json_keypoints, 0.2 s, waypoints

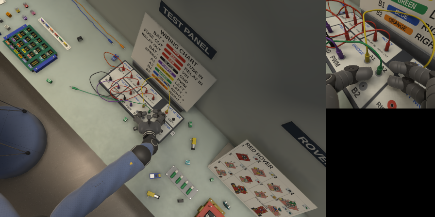R 902 -510 69, 47 63 -62, 84 -54 8, 28, tips 0 -26 158, 15 24 160, -15 24 160. Base. Camera 619 -747 1277, 28 17 -94, 83 -53 15
{"arm": {"points": [846.1, -585.4, 143.0, 882.5, -496.7, 67.0, 922.4, -522.5, 70.9], "thumb": [0.0, -25.9, 158.2], "index": [15.2, 24.4, 160.0], "middle": [-15.2, 24.0, 160.2]}, "base": [0.0, 0.0, 0.000]}

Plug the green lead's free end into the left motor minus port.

{"arm": {"points": [835.8, -593.4, 175.6, 871.6, -505.8, 98.0, 912.3, -530.6, 103.6], "thumb": [0.0, -25.7, 158.7], "index": [15.2, 25.1, 160.4], "middle": [-15.2, 24.2, 159.5]}}
